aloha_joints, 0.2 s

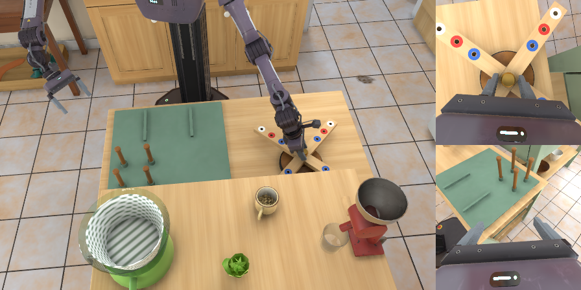R joints 81 76 -97 98 -40 25 -131, 528 -273 190, 31 64 -71, 92 -38 6, 110. L joints 24 33 13 62 -7 -86 -105, 512 633 91, -3 42 -91, 100 6 0, 44. Torso joints 693. Camera 1347 530 1268, -55 -16 -82, -23 97 -3
[0.418, 0.578, 0.227, 1.078, -0.114, -1.494, -1.836, 0.40, 1.410, 1.328, -1.687, 1.708, -0.691, 0.438, -2.289, 1.00, 0.693]

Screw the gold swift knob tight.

[0.506, 0.541, 0.386, 0.986, -0.189, -1.535, -1.916, 0.40, 1.410, 1.328, -1.687, 1.708, -0.691, 0.438, -2.289, 1.00, 0.693]
